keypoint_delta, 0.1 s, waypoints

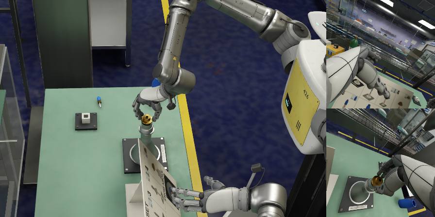R 31 1366 1284, 1 100 1, -95 0 32, 34, tips 14 26 134, 26 76 136, 7 76 135, -11 44 71. L 160 1201 868, -57 44 70, 80 12 58, 104, tips 9 10 133, 25 -112 135, 6 -113 135, -11 -113 131. Base. Camera 1595, 5 72 70, 100 -7 0

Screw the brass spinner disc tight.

R500499501503500535494500464t500500499i500500499m500500500r500500499 L500500500499500500499500500 B500501500
